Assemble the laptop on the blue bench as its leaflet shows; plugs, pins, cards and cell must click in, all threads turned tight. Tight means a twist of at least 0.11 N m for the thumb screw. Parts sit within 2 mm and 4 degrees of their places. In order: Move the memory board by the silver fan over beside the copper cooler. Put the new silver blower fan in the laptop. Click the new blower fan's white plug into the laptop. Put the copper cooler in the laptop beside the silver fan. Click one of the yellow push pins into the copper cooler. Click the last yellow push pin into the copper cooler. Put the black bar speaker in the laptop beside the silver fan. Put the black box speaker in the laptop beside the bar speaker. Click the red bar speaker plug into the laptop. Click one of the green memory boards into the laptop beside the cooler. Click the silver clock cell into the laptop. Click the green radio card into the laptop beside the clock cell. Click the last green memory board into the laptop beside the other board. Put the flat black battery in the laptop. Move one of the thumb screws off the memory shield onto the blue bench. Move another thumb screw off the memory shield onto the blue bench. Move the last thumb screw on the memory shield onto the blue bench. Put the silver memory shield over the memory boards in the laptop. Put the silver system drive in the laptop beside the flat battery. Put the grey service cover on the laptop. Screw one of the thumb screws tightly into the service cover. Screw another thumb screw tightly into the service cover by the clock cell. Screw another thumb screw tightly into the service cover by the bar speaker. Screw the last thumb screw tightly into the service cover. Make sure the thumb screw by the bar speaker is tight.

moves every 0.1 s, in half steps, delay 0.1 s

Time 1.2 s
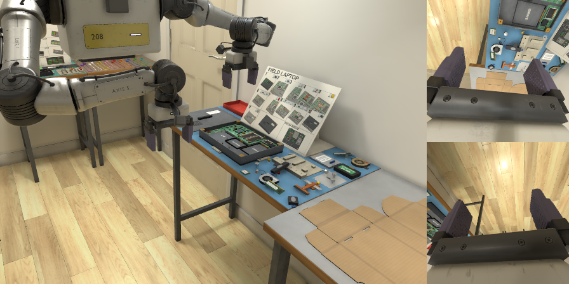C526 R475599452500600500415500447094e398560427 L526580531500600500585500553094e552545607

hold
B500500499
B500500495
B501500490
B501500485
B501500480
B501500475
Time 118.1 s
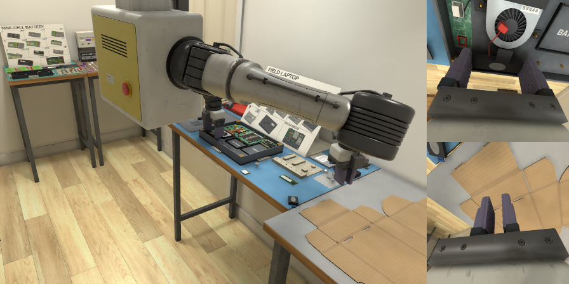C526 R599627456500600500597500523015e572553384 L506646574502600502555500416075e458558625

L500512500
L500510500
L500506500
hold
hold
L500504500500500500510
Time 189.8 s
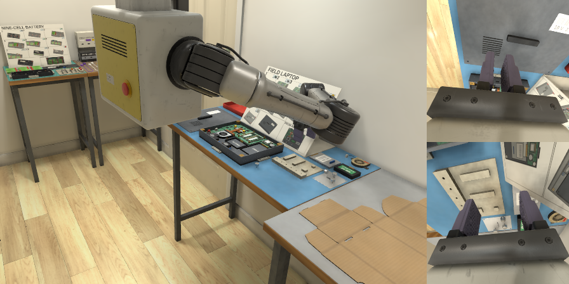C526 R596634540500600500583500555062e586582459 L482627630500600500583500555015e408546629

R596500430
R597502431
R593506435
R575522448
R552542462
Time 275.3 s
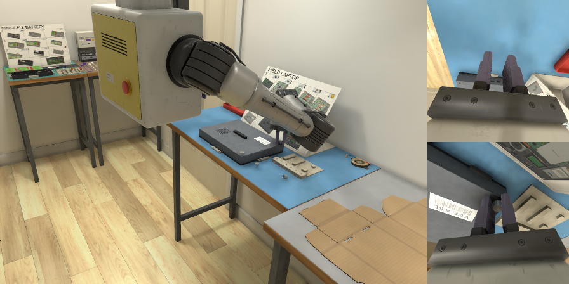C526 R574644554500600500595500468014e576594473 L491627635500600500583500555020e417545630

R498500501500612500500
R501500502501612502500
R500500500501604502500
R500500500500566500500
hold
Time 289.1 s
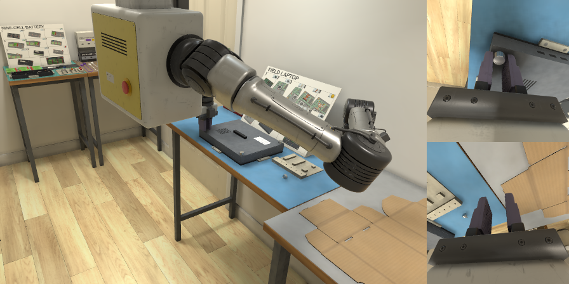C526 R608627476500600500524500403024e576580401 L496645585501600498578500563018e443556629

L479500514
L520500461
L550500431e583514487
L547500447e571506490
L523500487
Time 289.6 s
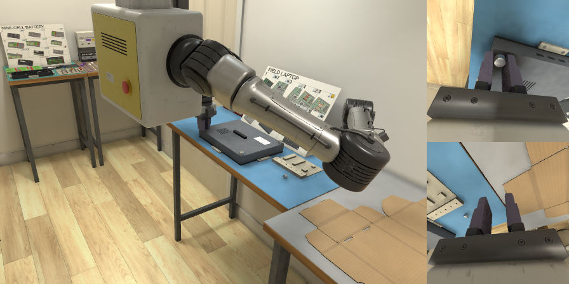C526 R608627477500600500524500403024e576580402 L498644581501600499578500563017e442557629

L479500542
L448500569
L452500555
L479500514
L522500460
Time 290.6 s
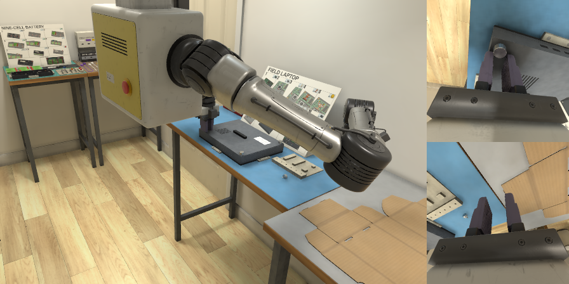C526 R608627477500600500524500403024e576580401 L499645581501600499578500563018e446557629

L460500559
hold
hold
L504500501
L502500499
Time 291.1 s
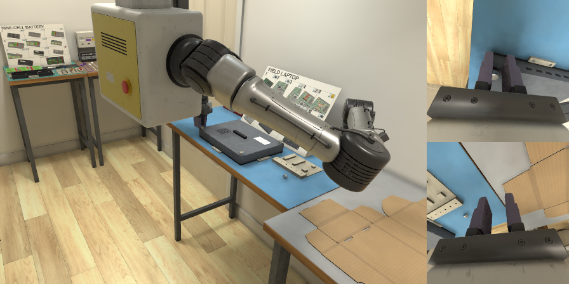C526 R607627477500600500524500403024e576580402 L492645590501600499578500563018e435555630

L496500495
L497500486
L521500457
L549498434
L548500445
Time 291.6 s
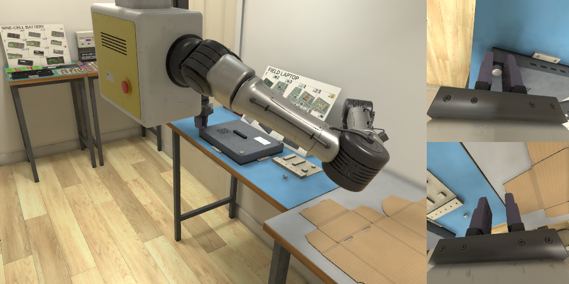C526 R607628478500600500524500403024e576580402 L494644586501600499578499563018e437556630

L524502485e527496497
L479502542
L447500572
L449498561
L475498520
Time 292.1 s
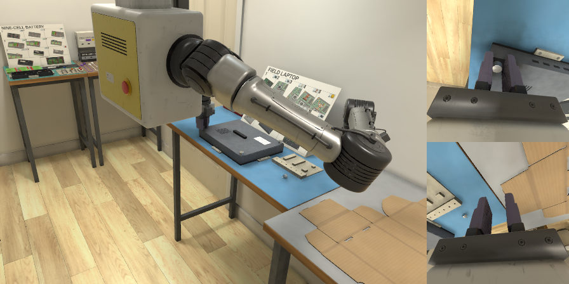C526 R607627476500600500524500403024e576580401 L493645588501600498577501563018e438556630

L522500460
L551502429
L539500450
L509500495e515492499
L485500524e484490504
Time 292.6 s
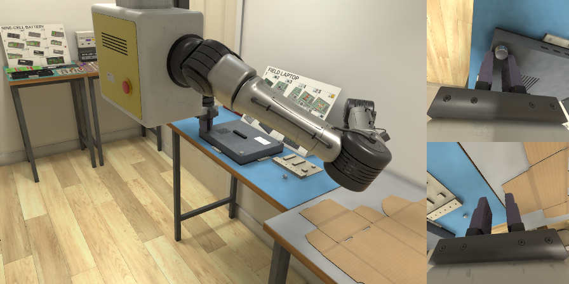C526 R608627476500600500524500403024e576580402 L498644580501600499578500563017e444558629

L481500530500500500483e472492506
L489500517
hold
hold
hold
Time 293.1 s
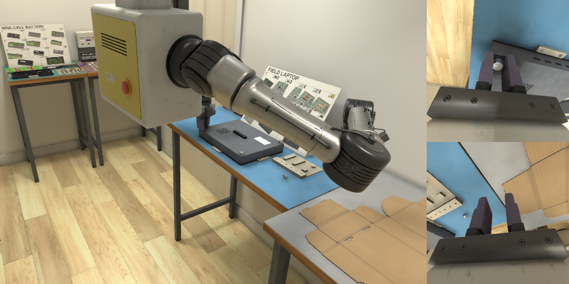C526 R607627477500600500524500403024e576580401 L495644585501600498578500563015e441556630

L501500504502500499500
L501500504502508499500
L501500504502546499500e498500501
L501500504500586500500e500500500
L503500503500608500500
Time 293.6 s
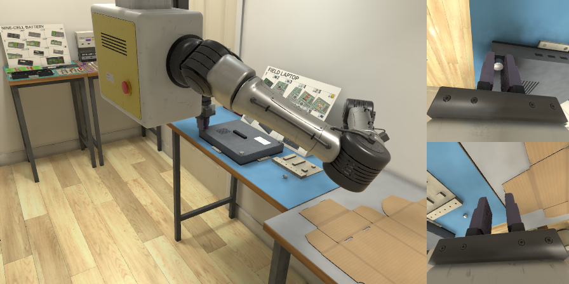C526 R607627477500600500524500403024e576580402 L495644585501600499589500545014e441556630

L503500501500612500500e504502499
L503500501499612498500
L502500499499606498500e496508499
L502500499500568500500
L502500499500526500500
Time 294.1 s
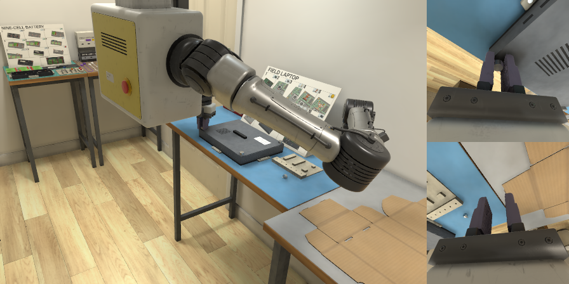C526 R607628477500600500524500403024e576580402 L495645585499600498588500453014e441556630

hold
hold
L502500499500500500510
hold
hold
hold
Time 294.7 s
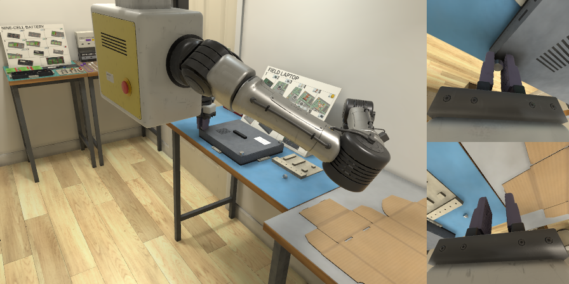C526 R607627477500600500524500403024e576580402 L495644585499600499586500448019e441556630

L500498500
L498486501
L498472501
L500466500
L500470500
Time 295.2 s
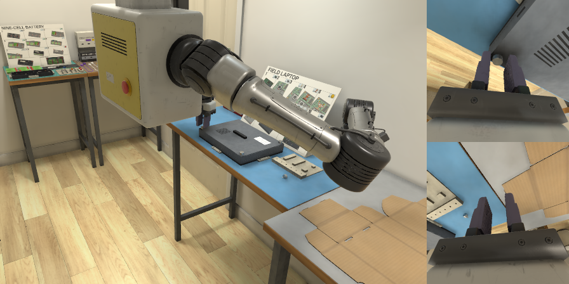C526 R607627477500600500524500403024e576580401 L495641585499600499586500448024e440554630

L500482500
hold
hold
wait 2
R481506513500498500492
R461512527500494500500
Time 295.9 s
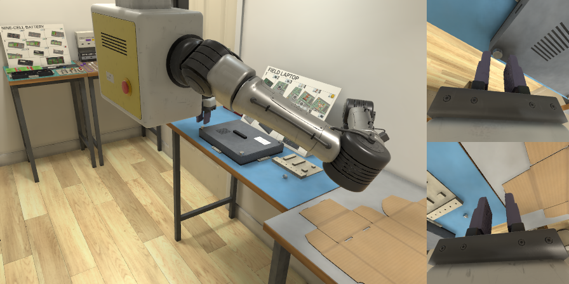C526 R607627477500600500524500403024e576580402 L495637585499600499586500448024e439552630

R439520543500488500500
R427524552500486500500
R417526559500484500500e501534538
R416526562500484500500e501536544
R416526562500484500500
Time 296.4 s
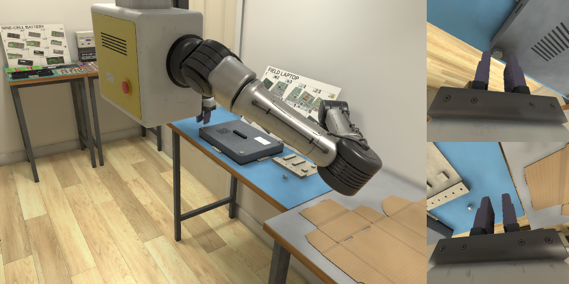C526 R591632488500600500534500406016e576587408 L495637585499600499586500448024e439552630

R417528559500486500500
R429534551500488500500
R446540538500490500500
R469544522
R487540507501498502500
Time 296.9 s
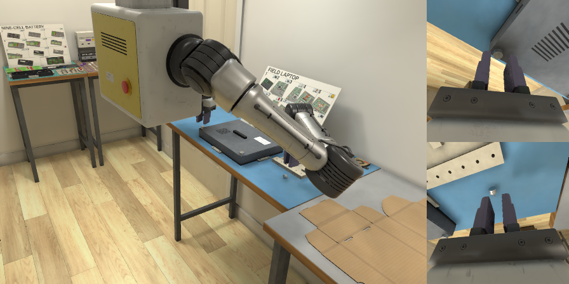C526 R572641503500600500545500411016e574598421 L495637585499600499586500448024e439552630

R496526501
hold
hold
hold
R484506491500502500500
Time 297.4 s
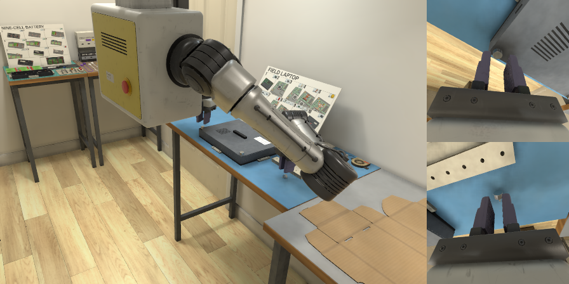C526 R570647504499600500546500411016e573601422 L495637585499600499586500448024e439552630

R469512484500504500500
R469520484500506500500
R477524489
R489526493
R496524499
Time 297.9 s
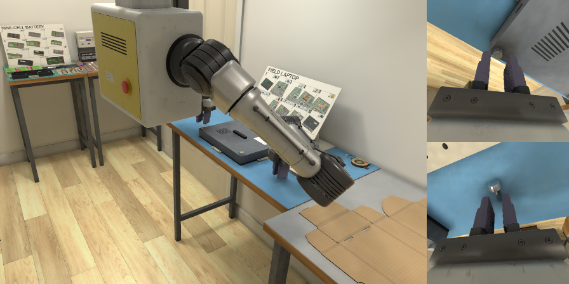C526 R564651501500600500543500410016e570603419 L495637585499600499586500448024e439552630

R500522500
R500518500
hold
R500502500
R500500500500502500484
hold
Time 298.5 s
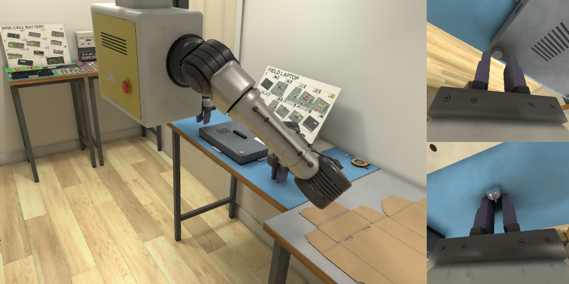C526 R564655500500600500543500410016e569604419 L495637585499600499586500448024e439552630

R500500500500500500500
hold
hold
hold
hold
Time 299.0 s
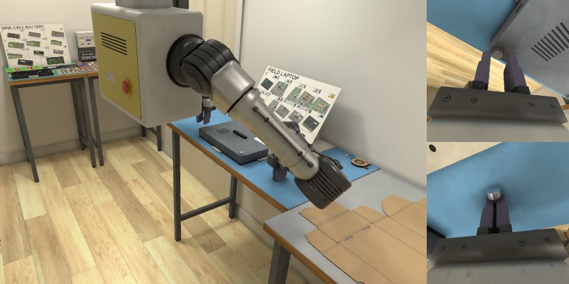C526 R564655500500600500543500410002e569604419 L495637585499600499586500448024e439552630

hold
R497476510503494497500 L506480498501490502500
R492454524506486494500 L511460496500478506504
R480452556515468484500 L523460494501458515500
R465462587524448477500e512508557 L533472492499440520500
R455468605529438473500e510510571 L536482489500432523500
